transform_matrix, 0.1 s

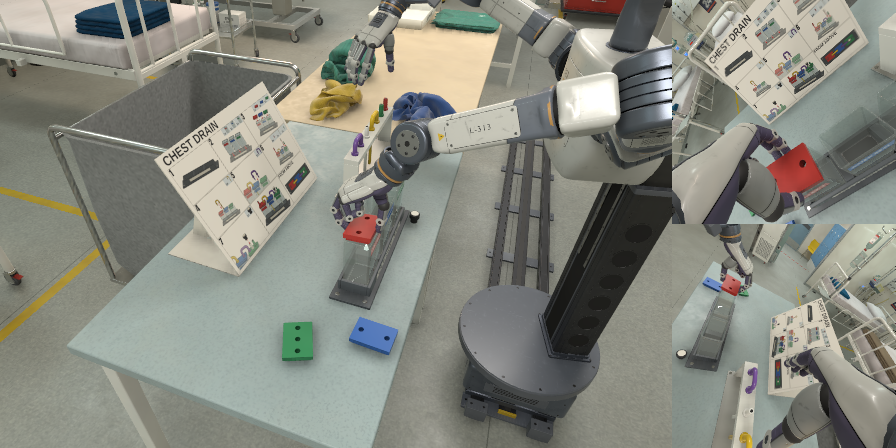R 575 -62 301, 0 0 -100, 61 80 0, 96, tips 15 -12 123, 21 106 124, 4 106 125, -13 107 122, -28 104 102. L 560 356 160, -7 7 -99, -97 22 8, 49, tips 16 -14 125, 25 -77 125, 7 -78 125, -10 -43 56, -22 -42 51. Camera 515 1048 724, 11 -77 -63, -99 -14 0
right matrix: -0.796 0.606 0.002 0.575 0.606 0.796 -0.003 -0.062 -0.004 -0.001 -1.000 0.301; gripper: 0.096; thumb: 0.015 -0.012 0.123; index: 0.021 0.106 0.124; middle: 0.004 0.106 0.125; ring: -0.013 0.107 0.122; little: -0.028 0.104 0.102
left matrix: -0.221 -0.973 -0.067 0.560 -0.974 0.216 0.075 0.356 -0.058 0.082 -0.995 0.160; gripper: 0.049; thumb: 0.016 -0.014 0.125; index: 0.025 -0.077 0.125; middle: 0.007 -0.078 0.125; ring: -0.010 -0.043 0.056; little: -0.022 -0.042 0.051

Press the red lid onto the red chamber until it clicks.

right matrix: -0.796 0.605 0.002 0.575 0.605 0.796 -0.003 -0.062 -0.004 -0.001 -1.000 0.301
left matrix: -0.220 -0.974 -0.056 0.562 -0.974 0.217 0.064 0.352 -0.050 0.069 -0.996 0.157; gripper: 0.034; thumb: 0.022 -0.068 0.102; index: 0.021 -0.049 0.117; middle: 0.006 -0.050 0.114; little: -0.021 -0.041 0.051
